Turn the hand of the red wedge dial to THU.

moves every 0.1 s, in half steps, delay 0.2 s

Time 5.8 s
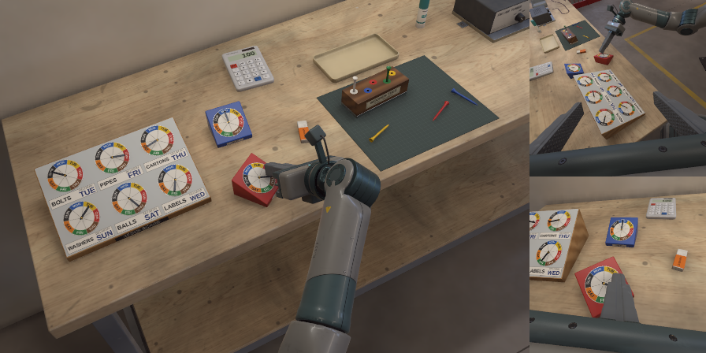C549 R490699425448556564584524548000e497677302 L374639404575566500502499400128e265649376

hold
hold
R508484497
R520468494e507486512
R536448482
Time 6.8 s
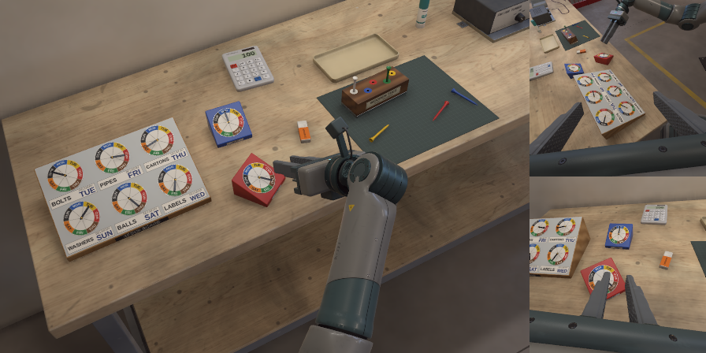C549 R501686417448556564585523548040e505673298 L374639404575566500502499400128e265649376

R532452449500498500540
R515476474500498500540
R503492493500500500520
Re494502509
hold
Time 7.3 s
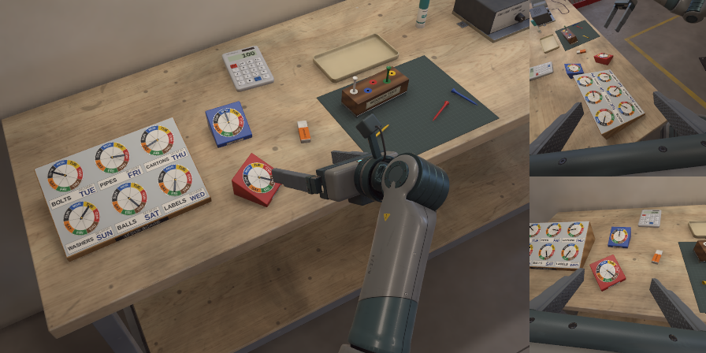C549 R508676407448556564584523548128e512669291 L374639404575566500502499400128e265649376

hold
hold
hold
hold
hold
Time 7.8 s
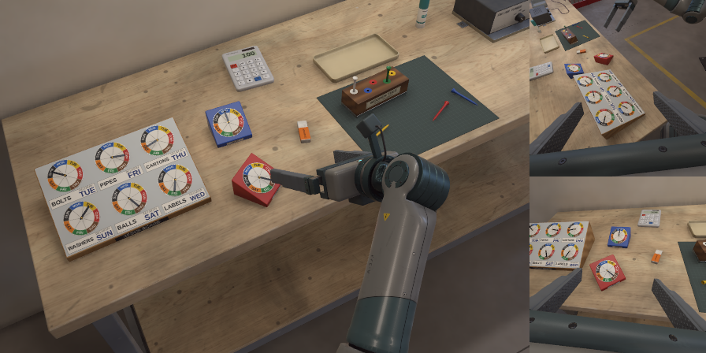C549 R508676407448556564585523548128e511670291 L374639404575566500502499400128e265649376

hold
hold
hold
hold
hold
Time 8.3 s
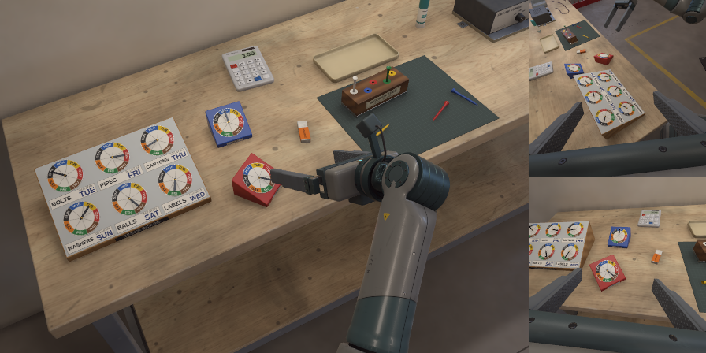C549 R508676407448556564585523548128e511670291 L374639404575566500502499400128e265649376

done
